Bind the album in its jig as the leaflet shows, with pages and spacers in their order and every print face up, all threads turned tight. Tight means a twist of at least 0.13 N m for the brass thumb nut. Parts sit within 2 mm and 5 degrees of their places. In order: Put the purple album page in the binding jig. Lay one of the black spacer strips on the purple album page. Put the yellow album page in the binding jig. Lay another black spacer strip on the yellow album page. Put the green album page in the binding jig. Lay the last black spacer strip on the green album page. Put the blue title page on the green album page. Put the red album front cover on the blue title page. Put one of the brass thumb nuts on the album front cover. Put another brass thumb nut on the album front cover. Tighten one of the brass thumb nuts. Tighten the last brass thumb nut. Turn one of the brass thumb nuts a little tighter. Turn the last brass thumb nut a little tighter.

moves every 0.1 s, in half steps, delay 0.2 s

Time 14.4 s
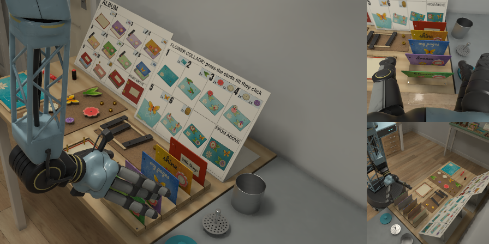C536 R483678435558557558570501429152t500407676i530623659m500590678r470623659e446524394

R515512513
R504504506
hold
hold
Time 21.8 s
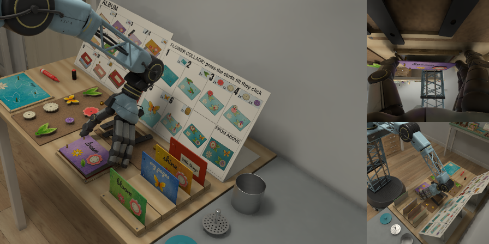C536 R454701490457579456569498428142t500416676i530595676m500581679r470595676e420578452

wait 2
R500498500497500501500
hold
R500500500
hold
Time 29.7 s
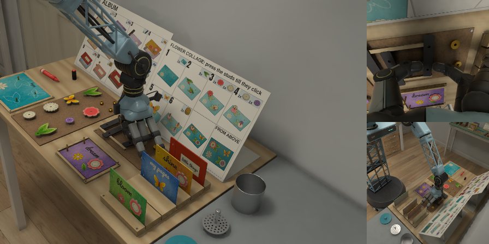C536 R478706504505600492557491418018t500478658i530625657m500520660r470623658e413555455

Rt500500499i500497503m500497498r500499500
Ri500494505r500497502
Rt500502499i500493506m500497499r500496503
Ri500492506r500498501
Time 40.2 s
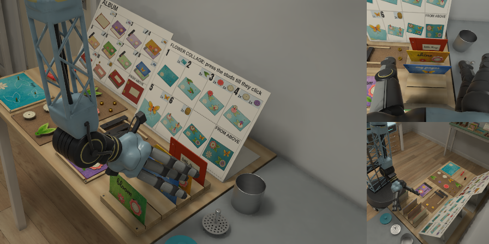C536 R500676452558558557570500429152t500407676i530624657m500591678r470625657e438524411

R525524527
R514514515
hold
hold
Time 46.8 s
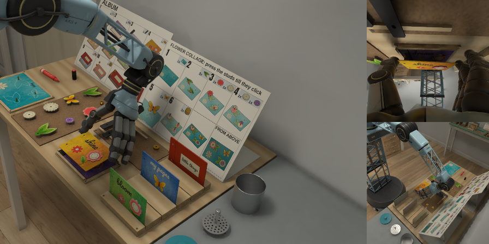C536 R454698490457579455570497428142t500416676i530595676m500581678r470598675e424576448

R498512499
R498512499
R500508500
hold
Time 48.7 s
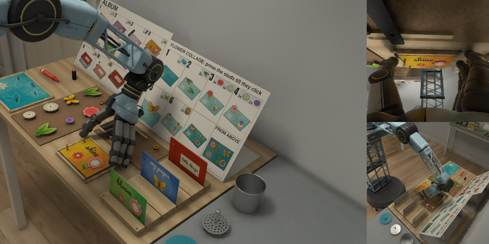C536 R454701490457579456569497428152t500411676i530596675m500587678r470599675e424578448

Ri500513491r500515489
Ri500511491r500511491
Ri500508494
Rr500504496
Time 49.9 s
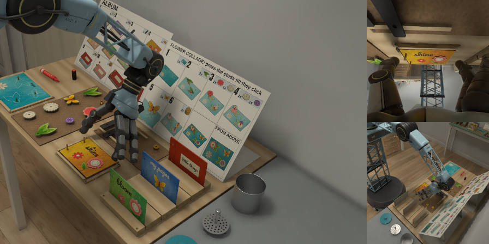C536 R453694490457579456569497428137t500418676i530624657m500579678r470625657e424571448

R503488541511500487500t500506499m500489500
R503496549514498484500t500506499m500489500
R505500556517498480500t500507499m500489500e484470510
R506504559517498480500t500508500m500489500
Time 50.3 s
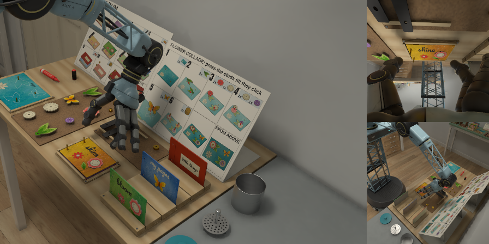C536 R454690496462584460569497428115t500427676i530624657m500565678r470625657e422565450

R507506561517498480500t500509500m500488500
R505506561517498480500t500509500m500488498
R503504560518498478500t500509500m500488493
R505504556520500479500t500509500m500489488
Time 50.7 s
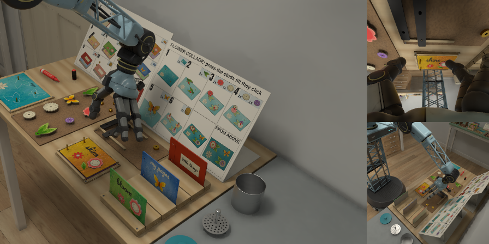C536 R456691509474592469570496429094t500435676i530625657m500552678r470625657e418562452

R504504552519500481500t500509500m500489485
R505506544517498480500t500509500m500490488
R503504537518498478500t500509498m500490493
R503502530518498478500t500510493m500490498
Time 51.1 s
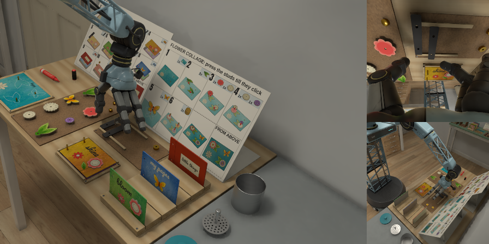C536 R457692520487597480570495429068t500444676i530625657m500536664r470625657e413558455

R501502523516500482500t500511488m500494500
R501502517513500485500t500512484m500495500
R501502511510500489500t500511487m500495499
R499500508507498492500t500510492
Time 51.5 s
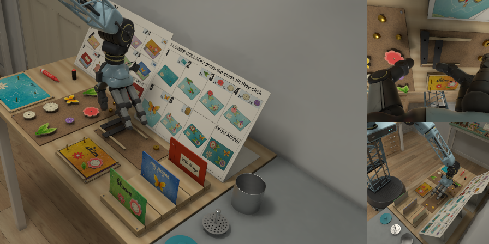C536 R458693526500600491570494429045t500458668i530625657m500526660r470625657e409551456

Rt500507498m500497500
R500500500501500498500t500506500m500499500
Rt500505501
Rt500503500
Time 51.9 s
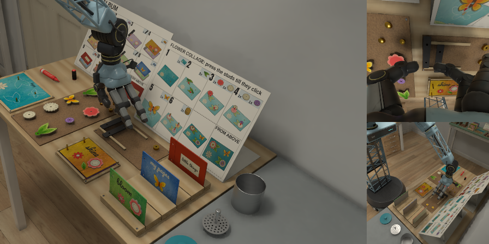C536 R458693528504600495570493429031t500468657i530625657m500522660r470625657e407549457

Rt500503499i500498502m500496498r500498502
Rt500501500i500501500m500500501r500501500
Rm500500501
Rt500504499i500497502m500496498r500497502
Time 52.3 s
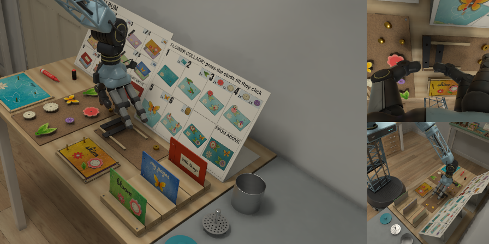C536 R458693528505600495570493429025t500473657i530624657m500521659r470624657e407549457

Rt500503500i500499500m500501500r500499500
Ri500502498r500502498
Ri500503497r500505496
R500512500i500503497
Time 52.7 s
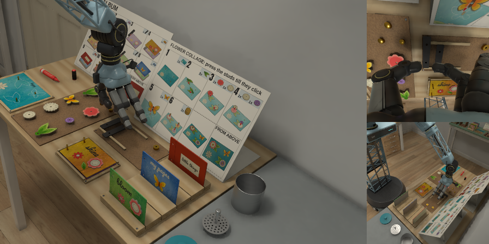C536 R458693528505600495570493429021t500475657i530619662m500519659r470619662e407549457

R499538502i500505496r500504496
R499554502i500503497
R499552502r500501499
R500538500i500505496
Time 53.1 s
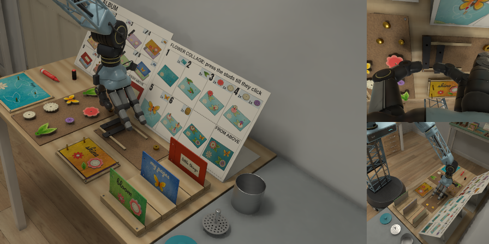C536 R458698528505600495570493429023t500476658i530620661m500522660r470624658e407554458

R500526500i500503497
R500516500
R500508500i500505496
Ri500503497
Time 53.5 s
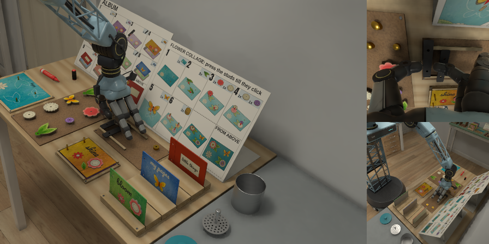C536 R458705528505600495570493429023t500476658i530620661m500522660r470625657e408559459

hold
Ri500505496
Rt500502500m500498500
Rt500505500m500495500
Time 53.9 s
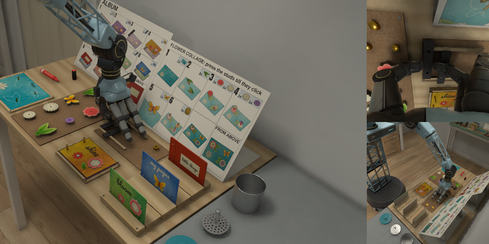C536 R458706528505600495570493429023t500476658i530618663m500522660r470625657e408559459

hold
Rt500504500m500495500
Rt500503500m500495500
Rt500499500m500498499r500499501
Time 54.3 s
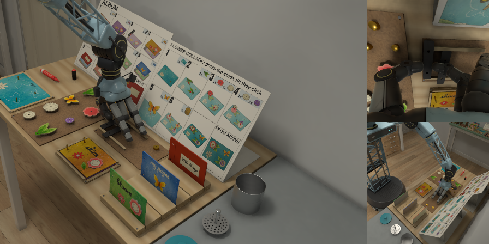C536 R458706528505600495570493429015t500480658i530623659m500518660r470625657e408559459

Rt500500499i500499501m500497498r500495504
Rt500502498i500497503m500495497r500493506
Ri500496503m500496499r500493506
Rt500503499i500496503r500492506
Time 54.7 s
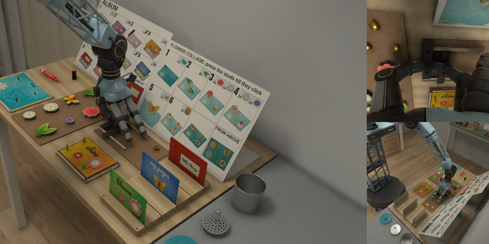C536 R458706528505600495570493429015t500479658i530622660m500517660r470621660e408559459

Ri500497502
Ri500495504
R500492500i500494504m500496498r500496502
R500478500
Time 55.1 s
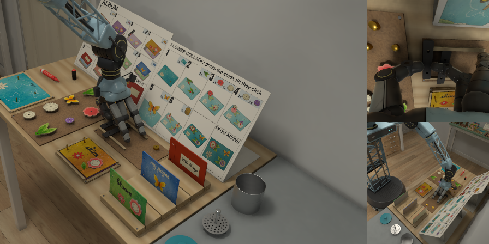C536 R458706528505600495570493429014t500479658i530617664m500517661r470613666e408559459

R499462497e503466491
R494450494i500498501r500500501
R482452477
R461466453
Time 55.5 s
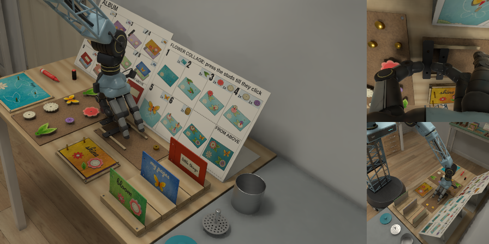C536 R458701528505600495570493429014t500479658i530611667m500517661r470610667e408556458

R442482432498500499500
R433492421r500500499
R433496423496500499500
R440498427
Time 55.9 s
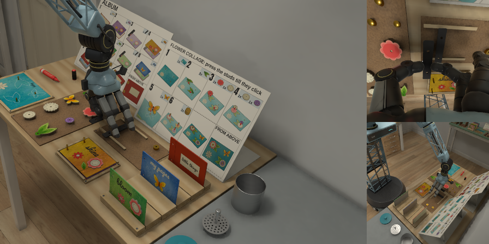C536 R449695518505600495570493429014t500479658i530610668m500517661r470611668e405542456

R448498441r500500501e477458492
R461500453498500499500e485470493
R473500466
R485500480498500499500r500503498
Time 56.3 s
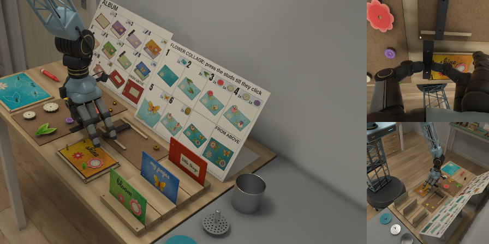C536 R437695503506600494570491429014t500479658i530610668m500517661r470612667e398528454

R490500491r500505496
R497500497
hold
hold
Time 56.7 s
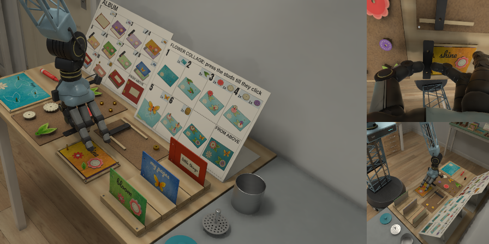C536 R434695500507600494570491429014t500479658i530610668m500517661r470614666e397527454

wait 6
R497510478501500503500
R495520458503500505500
R496524454
R498522468503502503500
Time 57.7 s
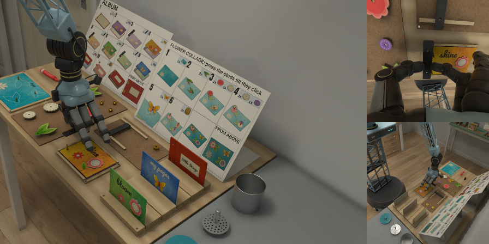C536 R434696498506600494570491429014t500479658i530610668m500517661r470613667e399527453

R497520484
R498516493
R501514498
R500514500
